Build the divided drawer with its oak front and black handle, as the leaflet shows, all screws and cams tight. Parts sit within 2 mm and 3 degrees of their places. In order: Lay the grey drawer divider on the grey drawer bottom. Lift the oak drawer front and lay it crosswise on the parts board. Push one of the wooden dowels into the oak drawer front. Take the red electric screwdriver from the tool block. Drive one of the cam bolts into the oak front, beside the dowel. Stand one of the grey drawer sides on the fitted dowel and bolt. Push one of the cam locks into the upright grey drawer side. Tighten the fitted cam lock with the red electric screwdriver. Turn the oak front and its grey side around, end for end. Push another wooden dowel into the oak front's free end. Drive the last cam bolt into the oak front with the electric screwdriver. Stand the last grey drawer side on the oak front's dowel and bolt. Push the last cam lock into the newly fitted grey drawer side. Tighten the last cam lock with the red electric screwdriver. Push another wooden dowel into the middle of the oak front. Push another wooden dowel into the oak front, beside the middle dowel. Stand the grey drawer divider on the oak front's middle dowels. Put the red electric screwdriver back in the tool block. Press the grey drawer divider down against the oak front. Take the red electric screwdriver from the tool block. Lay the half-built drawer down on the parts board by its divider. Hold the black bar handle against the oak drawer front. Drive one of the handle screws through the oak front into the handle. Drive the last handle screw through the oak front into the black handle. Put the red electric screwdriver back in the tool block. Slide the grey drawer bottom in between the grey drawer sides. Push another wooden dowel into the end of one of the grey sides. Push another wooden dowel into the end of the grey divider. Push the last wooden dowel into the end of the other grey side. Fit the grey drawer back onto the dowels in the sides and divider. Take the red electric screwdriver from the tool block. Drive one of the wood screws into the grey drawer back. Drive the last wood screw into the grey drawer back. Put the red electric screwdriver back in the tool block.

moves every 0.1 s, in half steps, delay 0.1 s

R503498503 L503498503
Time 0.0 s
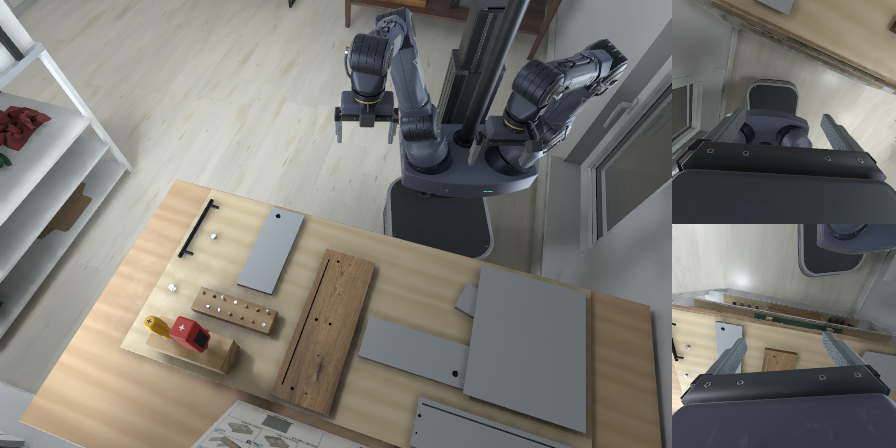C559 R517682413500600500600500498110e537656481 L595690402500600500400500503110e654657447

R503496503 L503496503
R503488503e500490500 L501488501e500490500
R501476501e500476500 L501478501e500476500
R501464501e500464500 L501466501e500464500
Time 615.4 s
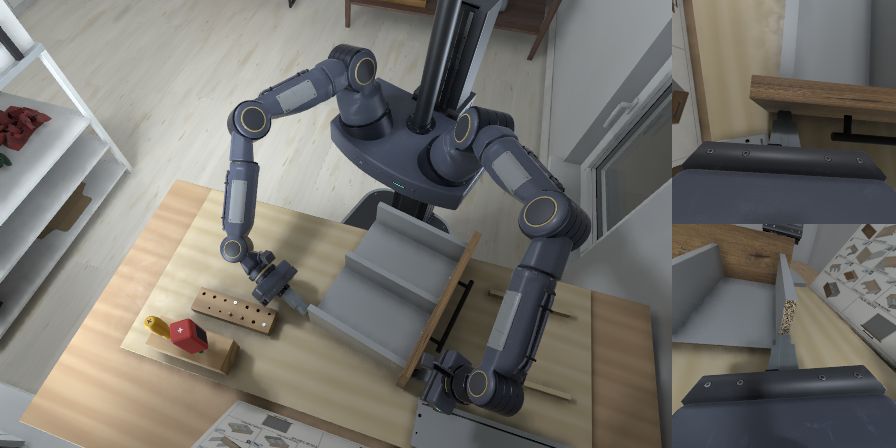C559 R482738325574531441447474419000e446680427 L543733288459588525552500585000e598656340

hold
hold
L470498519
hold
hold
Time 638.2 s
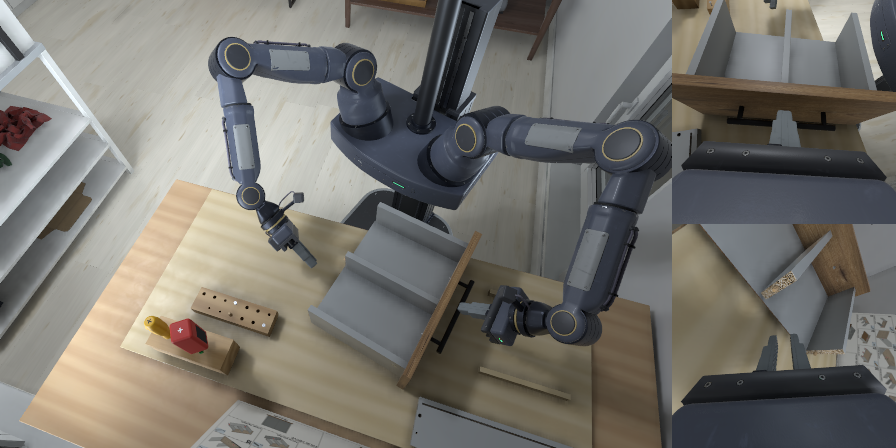C559 R484733354563559450515427433018e439652447 L569717320441572537553500585000e628635362

R453494472499484534500
R450494469499482537500
R449494470499482537500
R447494469498482536500
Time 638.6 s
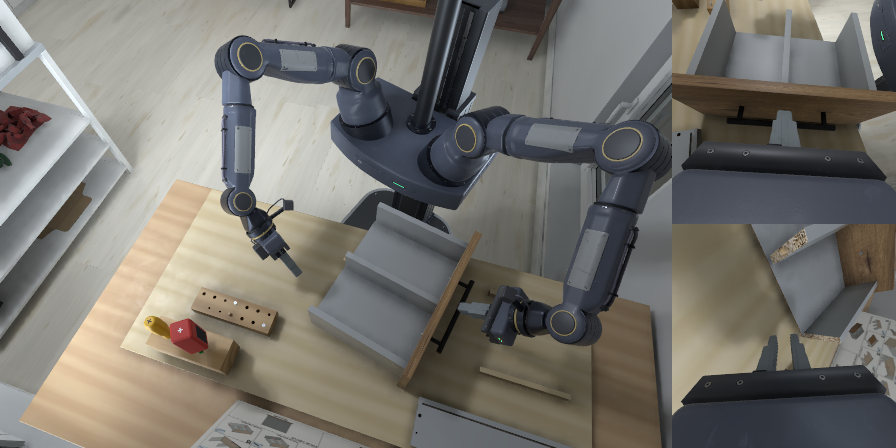C559 R474732348552574457541434437018e446646440 L569717320441572537553500585000e628635362

R447494469499484534500
R446494468498484536500
R446494468498482536500
R443496468498482536500
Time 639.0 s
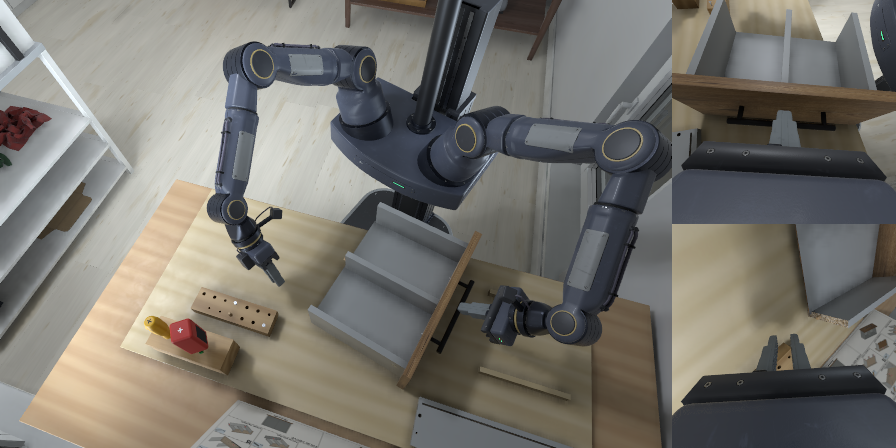C559 R462731341537585462563447444018e453644433 L569717320441572537553500585000e628635362

R443494465501482535500
R441494464499482537500
R443494465498484536500
R444496466498484536500
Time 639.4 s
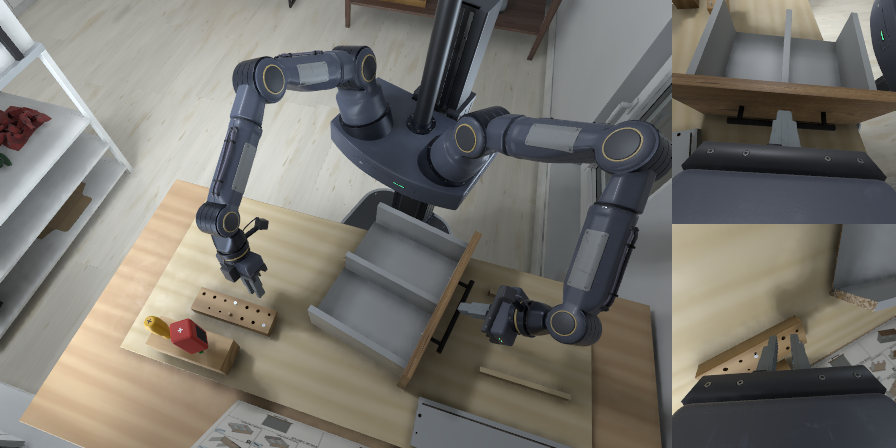C559 R450730333519592466582466453018e459647425 L569717320441572537553500585000e628635362

R447496466501484535500
R449496468501482535500
R453498472499484534500
R459504474499486531500
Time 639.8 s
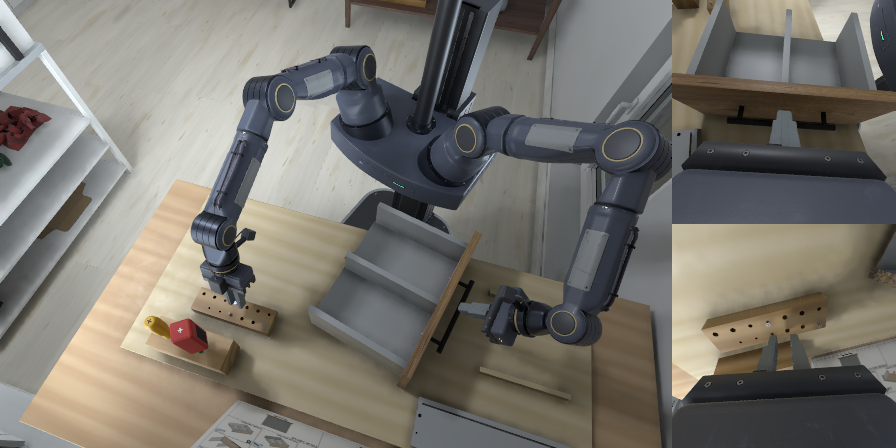C559 R439730326500595468593488464018e464653418 L569717320441572537553500585000e628635362

R474518485500490521500
R488530495499494510500
R494524500
hold
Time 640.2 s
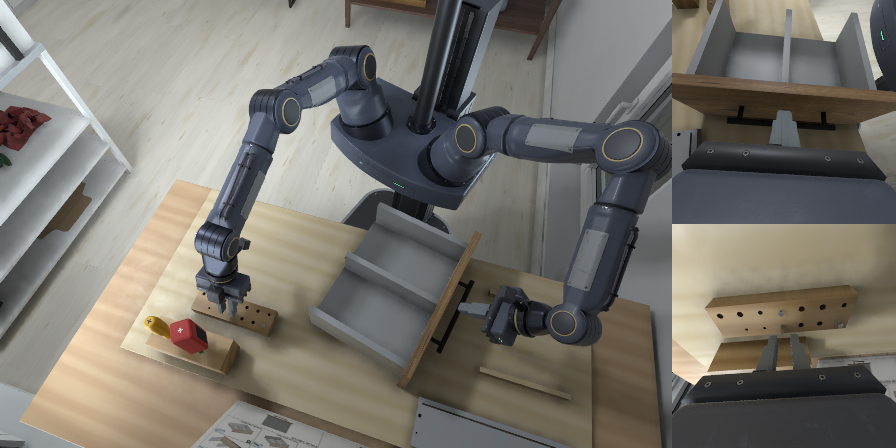C559 R434734323490594468595500470018e466658414 L569717320441572537553500585000e628635362

hold
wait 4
R500506503
R500516503
R500524503
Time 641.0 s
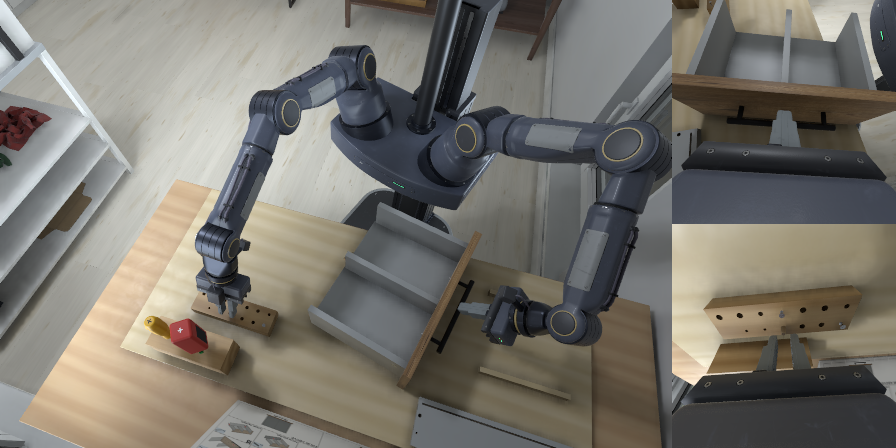C559 R434735323490594468595500470018e466659413 L569717320441572537553500585000e628635362

R499522501
R500512503
R500504503
hold
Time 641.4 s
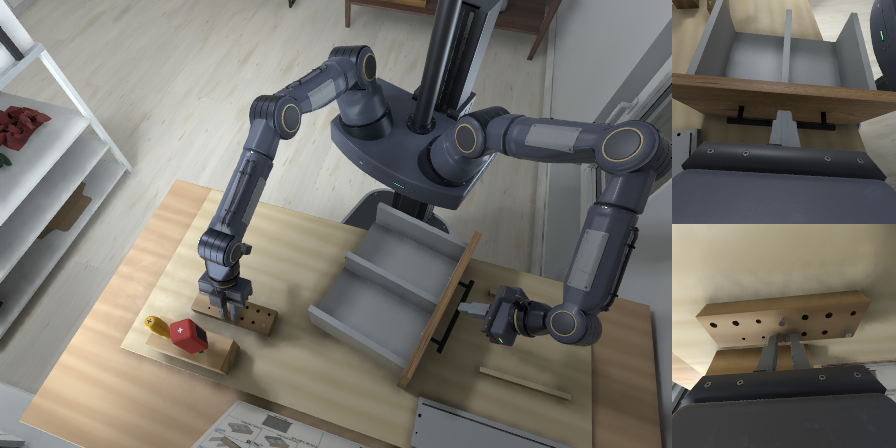C559 R434739323490594468595500470018e466661413 L569717320441572537553500585000e628635362

hold
R499498504500500500482
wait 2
R500498503
hold
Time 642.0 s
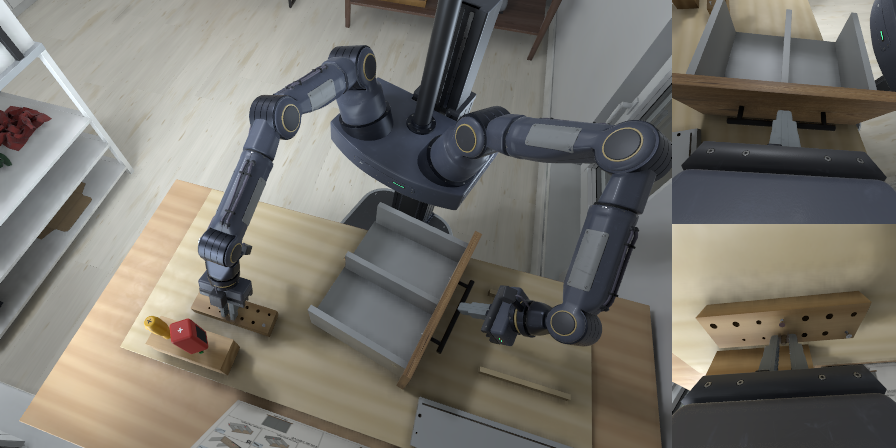C559 R434739323490594468595500470008e466661413 L569717320441572537553500585000e628635362

hold
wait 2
R500476503 L526498534
R502452504 L552500565501500499500
R506440508498504496500 L566502588
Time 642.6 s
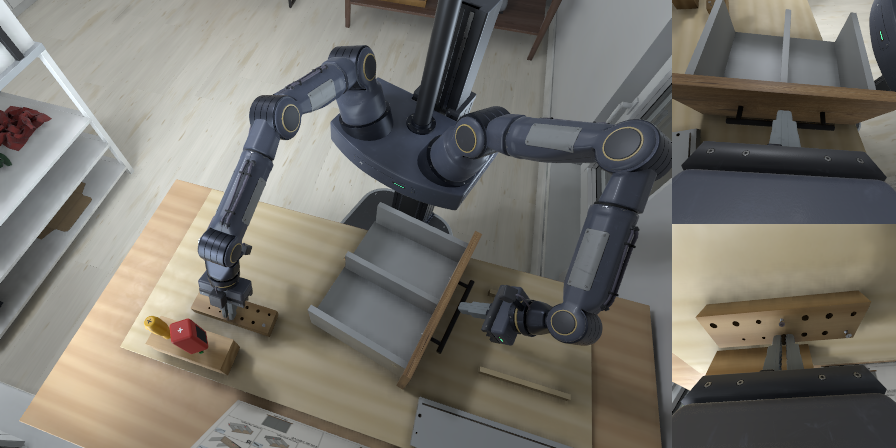C559 R434738323490594468595500470006e466661413 L571717322441572537553500585000e629634364

R512448513501506490500 L564506594
R524466527502512480500 L555514597
R535478539504516471500 L549524595
R542488549505518467500 L538536593500500500500
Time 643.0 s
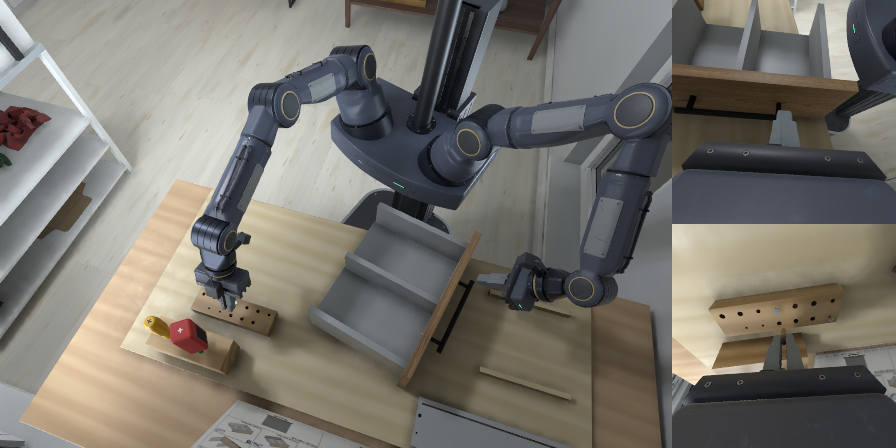C559 R437728325495595468594494465006e466654416 L584719340441572537552499585000e633625376

R547494553506518466500 L526542582
R549500557506520466500 L509542556499500501500
R550502561506520466500 L495536527
R549508562506518466500 L488532511
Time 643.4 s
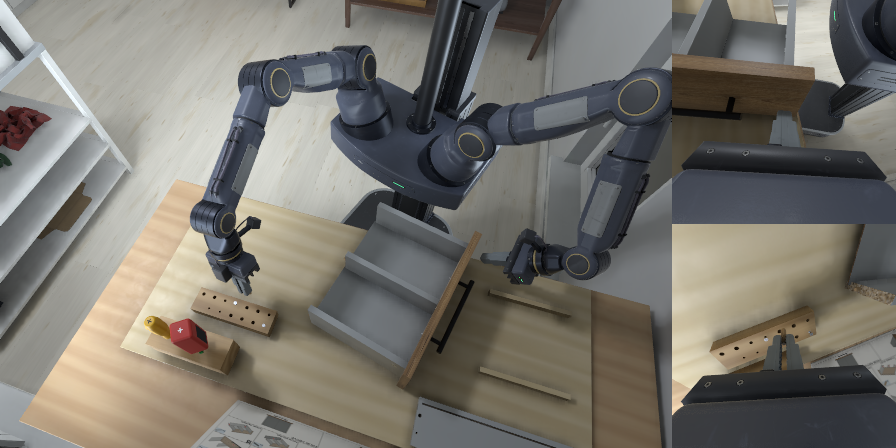C559 R447727335513595471584473452006e461646423 L590728356441572536552500585000e635623382

R552510565506518466500 L486530509
R552510565506520466500e469484544 L491518508
R555508565509520465500e469488544 L497506503
R555510565509520465500
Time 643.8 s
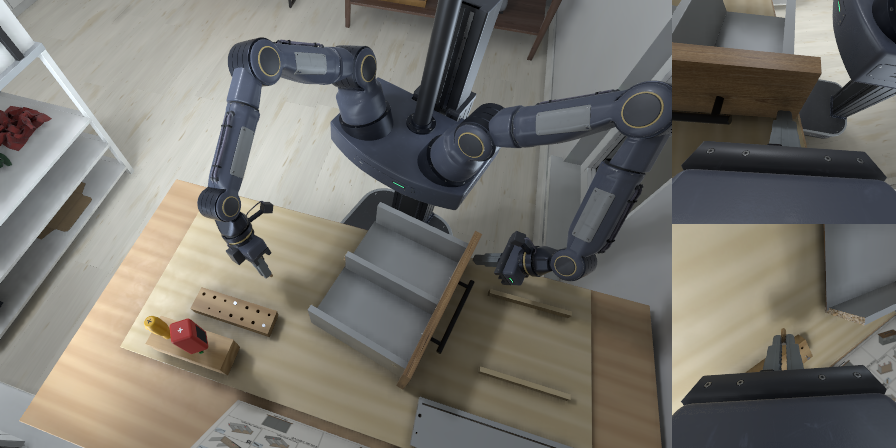C559 R458729347532590471568457440006e456640433 L588734358441572537552500585000e637627379

R555512565508520467500
R555512565508520467500
R558512565508520467500
R555510562509518468500
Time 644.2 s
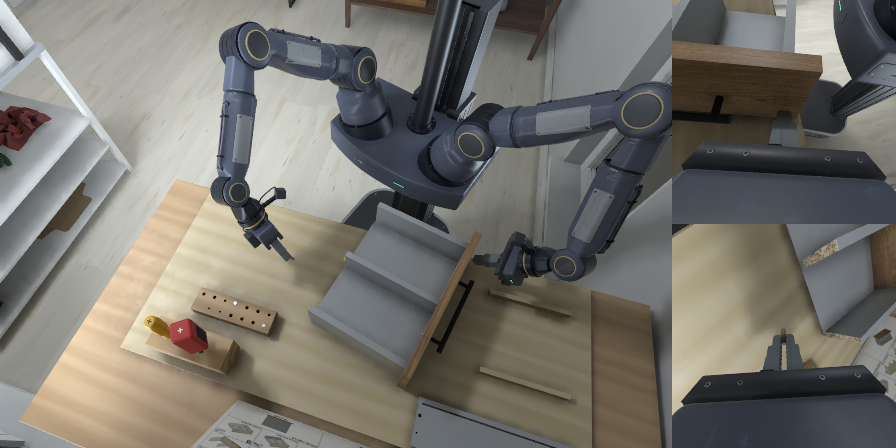C559 R470731360548582470546447429006e450638442 L588734358441572536552500585000e637627378

R556510560511520467500
R556510560511520467500
R556512560509520468500
R557512559509520468500
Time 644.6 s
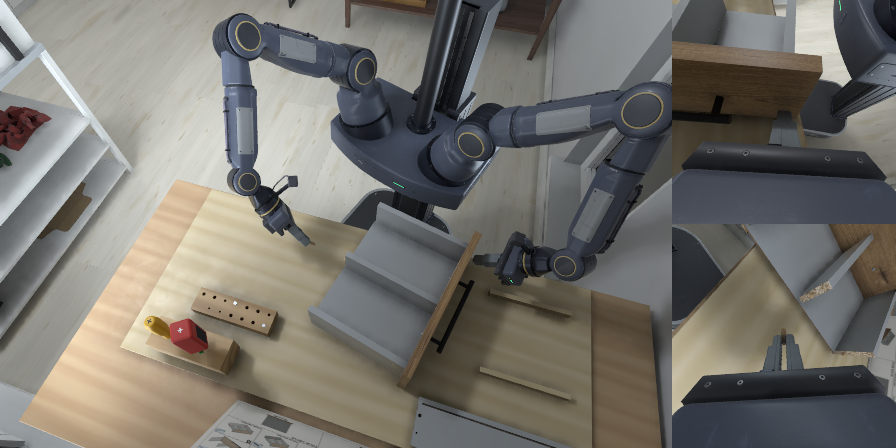C559 R482734372562571467522444420006e445639450 L588734358441572536552500585000e637627378

R559510557509520468500
R557510556511520470500
R554510554511520470500
R555510552512522468500
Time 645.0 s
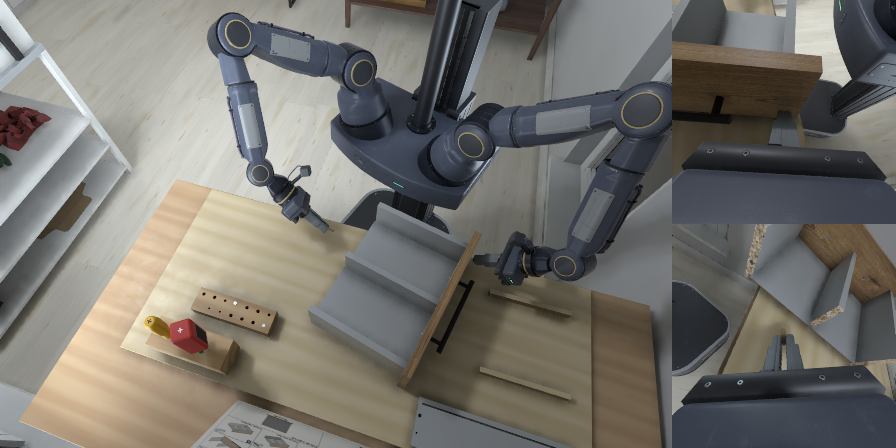C559 R494736384571559462498447415006e439644457 L588734358441572536552500585000e637627378

R555508549511522470500
R554508548511522470500
R554510545511522470500
R550508540511522470500
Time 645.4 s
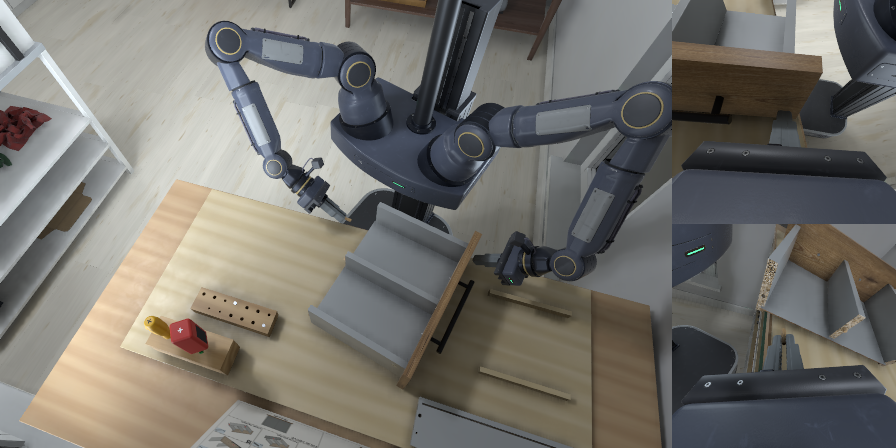C559 R506738393576545454473458414006e432655466 L588734358441572536552500585000e637627378

R546506533510520471500
R544502523508516475500
R540500512505512483500
R537500498504506490500
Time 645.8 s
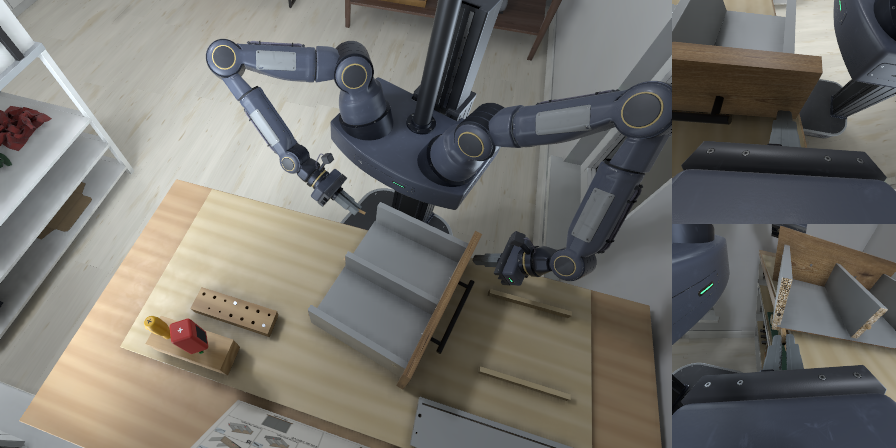C559 R516740400577533445453471417006e426674476 L588734358441572536552500585000e637627378

R533500490
R521500492
R508498497
L500498503
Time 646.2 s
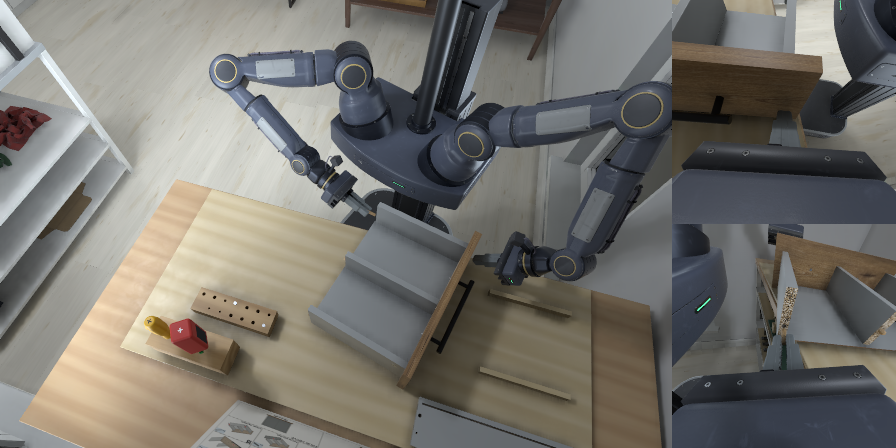C559 R522740398577530444450475417006e426684476 L588734358441572536552500585000e637627378

hold
R500500503
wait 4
L500500500
hold
hold
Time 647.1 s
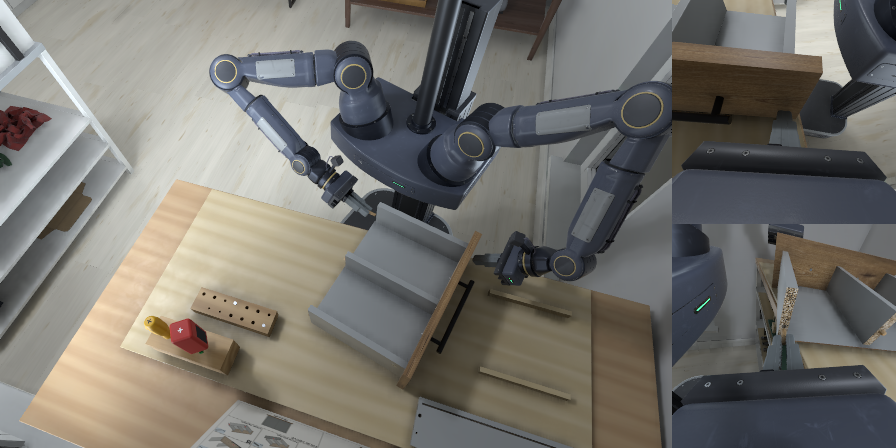C559 R522740398577530444450474417006e426684476 L588734358441572536552500585000e637627378

hold
R500498503500502500500
hold
hold
hold
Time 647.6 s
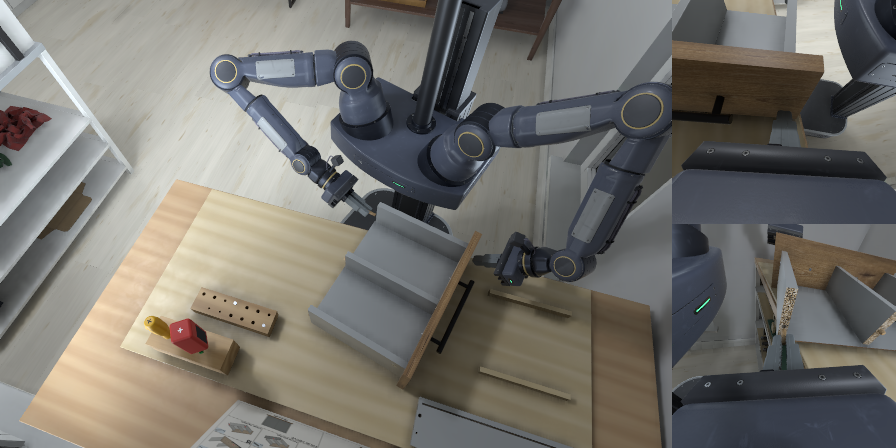C559 R522740398576530443449475418006e426685477 L588734358441572536552500585000e637627378

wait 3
R503500500
R504498498
R504498498
hold
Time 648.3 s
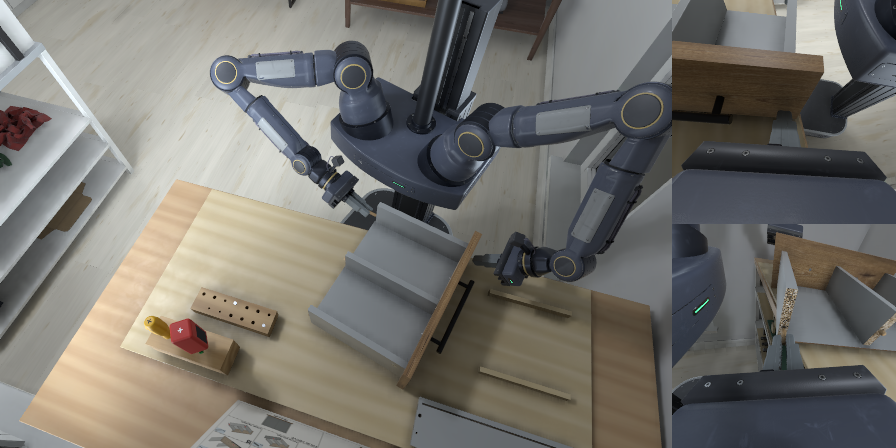C559 R523740398577530443449475418006e426685476 L588734358441572536552500585000e637627378

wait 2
R503498500
R504498498
R507498498
R507498498
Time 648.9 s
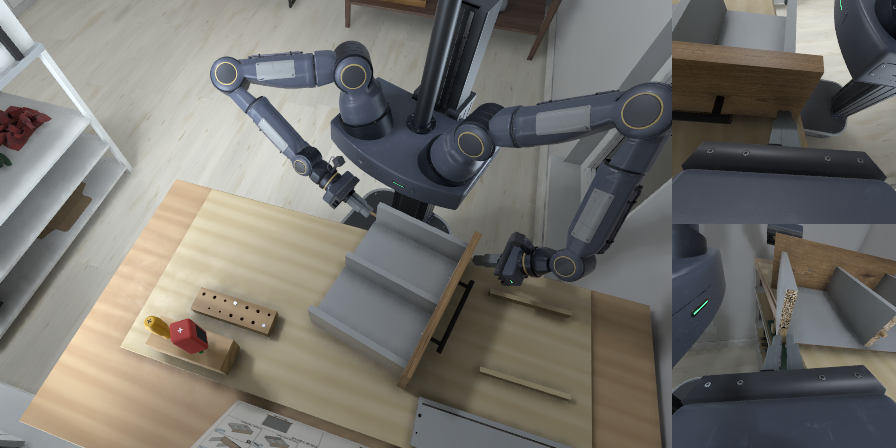C559 R523740397577530443449475418006e426686476 L588734358441572536552500585000e637627378

R507498498
R506500500
R506500500
R503500500
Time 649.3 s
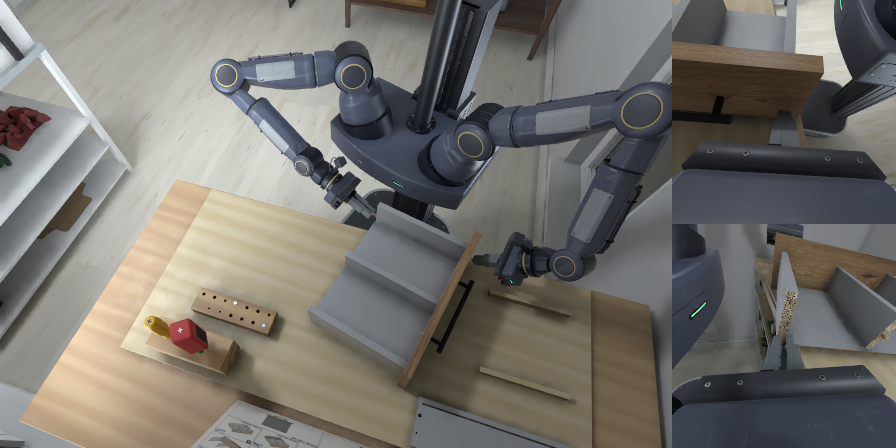C559 R524740397577530443449475418006e426687475 L588734358441572536552500585000e637627378

hold
hold
hold
hold
